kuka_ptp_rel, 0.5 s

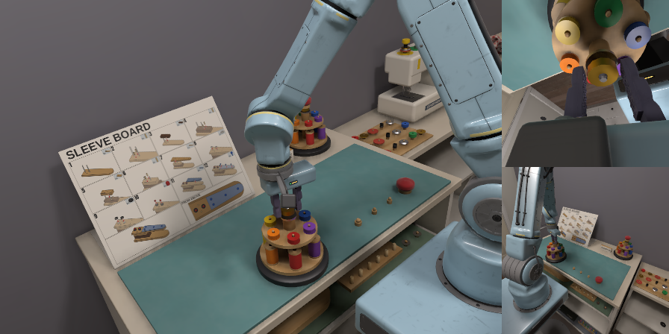R joints -13 22 24 127 -26 39 53, 379 209 155, -1 0 -100, -24 -97 0, 35. Torso joints 504. Camera -135 595 645, 72 -47 -51, -60 -79 -12

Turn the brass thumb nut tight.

PTP_REL {A1 9.05, A2 0.82, A3 12.13, A4 2.40, A5 -8.80, A6 1.27, A7 -43.42}
